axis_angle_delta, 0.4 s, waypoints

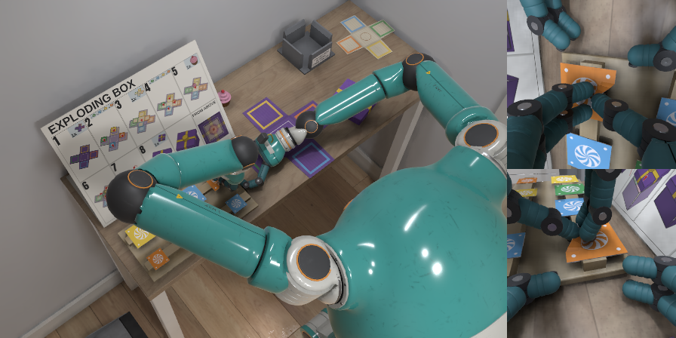R 483 135 799, 14 93 -34, 99 -12 8, 50, tips 0 -34 130, 12 33 132, -12 33 132. L 474 176 826, 38 4 -92, -92 -7 -38, 0, tips 0 8 146, 12 -6 146, -12 -6 147. Base. Camera -162 503 2021, 43 -29 -85, -56 -83 0

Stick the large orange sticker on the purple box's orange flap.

right position: 0.0 -0.1 -0.2; rotation: -0.74 -0.67 0.04 0.3; gripper: 4.9; thumb: 0.0 0.1 0.1; index: 0.0 0.0 0.0; middle: 0.0 0.0 0.0
left position: -0.1 -0.1 0.5; rotation: -0.16 -0.60 0.78 0.2; thumb: 0.0 -0.7 -0.3; index: 0.0 0.3 -0.1; middle: 0.0 0.6 -0.3
base: 0.0 0.0 0.0
